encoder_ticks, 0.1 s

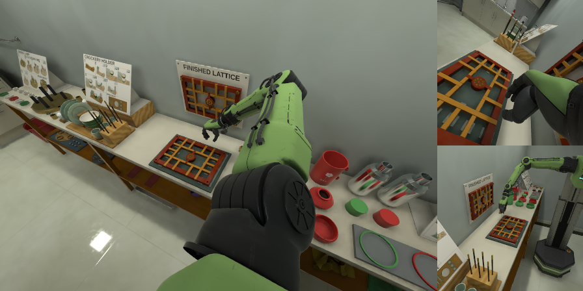R joints -50 91 74 14 94, 380 -608 127, 6 1 -100, 100 -7 6, 27, tips 15 26 124, 24 67 125, 6 67 125, -10 40 66. Torso joints 774. Base. Head -65 48. Camera 84 -72 747, 28 -61 -74, -91 -42 0
1480,3081,2890,2205,3122,27,15,26,124,24,67,125,6,67,125,-10,40,66,774,0,0,2048,1309,2594

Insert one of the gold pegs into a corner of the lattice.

1464,3027,2830,2247,3104,27,15,26,124,24,67,125,6,68,125,-10,40,66,774,0,0,2048,1310,2594
